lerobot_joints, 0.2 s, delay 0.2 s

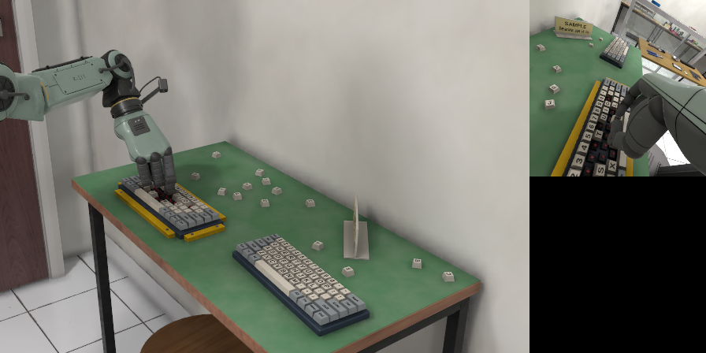R joints -60 5 83 -36 -103 127, 390 266 47, 16 6 -99, 39 -92 1, 1, tips 23 41 129, 24 70 130, 8 53 79, -13 50 70. Torso joints 786. Base. Camera 506 -1042 650, 6 91 -41, 100 -7 1
{"j1.pos": -59.9, "j2.pos": 5.2, "j3.pos": 82.6, "j4.pos": -35.7, "j5.pos": -103.0, "j6.pos": 126.5, "grip.pos": 1, "thumb_x.pos": 22.6, "thumb_y.pos": 41.0, "thumb_z.pos": 129.0, "index_x.pos": 24.2, "index_y.pos": 69.9, "index_z.pos": 130.5, "middle_x.pos": 8.4, "middle_y.pos": 52.9, "middle_z.pos": 79.2, "ring_x.pos": -13.3, "ring_y.pos": 49.8, "ring_z.pos": 70.4, "t1.pos": 786.2, "forward.pos": 0.0, "left.pos": 0.0, "turn_left.pos": 0.0}

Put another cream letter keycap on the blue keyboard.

{"j1.pos": -61.9, "j2.pos": 7.2, "j3.pos": 78.9, "j4.pos": -34.6, "j5.pos": -102.4, "j6.pos": 128.7, "grip.pos": 0, "thumb_x.pos": 23.2, "thumb_y.pos": 44.7, "thumb_z.pos": 127.5, "index_x.pos": 24.6, "index_y.pos": 67.7, "index_z.pos": 129.1, "middle_x.pos": 8.4, "middle_y.pos": 52.9, "middle_z.pos": 79.2, "ring_x.pos": -13.3, "ring_y.pos": 49.8, "ring_z.pos": 70.4, "t1.pos": 786.2, "forward.pos": -0.1, "left.pos": 0.0, "turn_left.pos": 0.0}
